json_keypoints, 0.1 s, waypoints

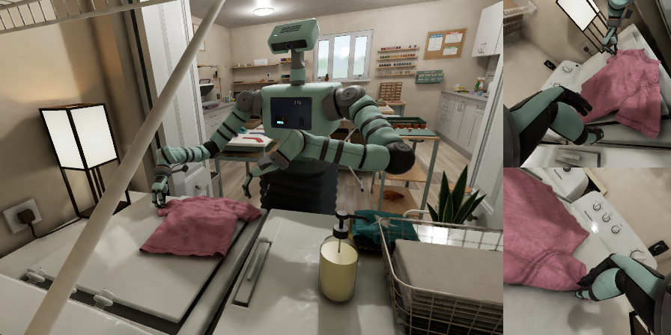R 551 -305 27, 15 8 -99, 88 44 17, 0, tips 12 30 106, 18 40 105, 2 39 106. L 444 62 118, 14 -11 -98, -76 63 -18, 35, tips 13 -16 104, 18 -63 105, 4 -64 105. Base. Camera 1015 464 470, -76 -55 -35, -57 82 -6
{"right": {"points": [532.8, -314.6, 145.6, 542.0, -309.8, 25.6, 559.6, -301.1, 29.0], "thumb": [11.9, 30.0, 105.9], "index": [18.4, 39.7, 104.7], "middle": [2.1, 39.1, 106.0]}, "left": {"points": [426.6, 74.9, 235.9, 422.7, 78.9, 112.9, 464.5, 44.1, 122.8], "thumb": [13.0, -15.6, 104.4], "index": [18.0, -63.3, 105.1], "middle": [3.6, -63.6, 105.3]}, "base": [0.0, 0.0, 0.000]}

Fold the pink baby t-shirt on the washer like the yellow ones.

{"right": {"points": [527.1, -303.8, 170.6, 534.6, -300.1, 50.5, 552.3, -291.3, 53.5], "thumb": [15.1, 59.3, 93.2], "index": [15.0, 23.8, 96.8], "middle": [4.4, 29.7, 100.5]}, "left": {"points": [426.9, 74.3, 235.4, 422.6, 78.6, 112.4, 465.0, 43.4, 122.4], "thumb": [13.0, -14.8, 104.5], "index": [18.1, -63.4, 105.0], "middle": [3.4, -62.9, 105.8]}}
